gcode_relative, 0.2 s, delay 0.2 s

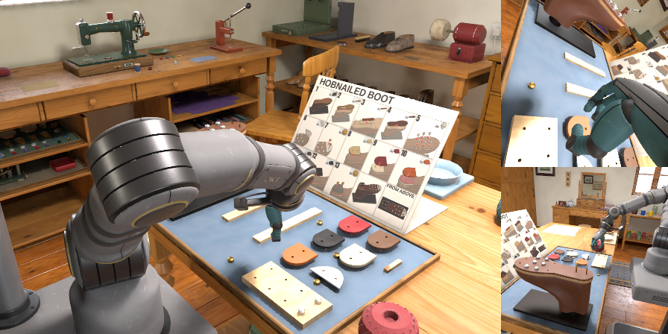R 374 -8 109, 1 0 -100, 61 79 1, 13, tips 15 22 91, 14 58 92, 5 37 62. Base. Camera -140 -553 609, 58 69 -43, 76 -64 -1

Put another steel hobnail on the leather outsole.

G91 G1 X-11.7 Y-35.4 Z-18.5 A0.0 B0.0 C0.7 S13.3
